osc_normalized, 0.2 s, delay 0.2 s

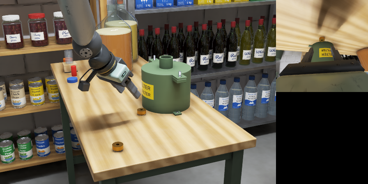R 555 78 96, 56 28 -78, -44 90 0, 60. Camera 271 -858 462, 30 89 -35, 94 -33 -2

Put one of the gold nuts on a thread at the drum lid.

[-0.001, -0.003, -0.001, 0.000, 0.000, 0.000, -0.09]
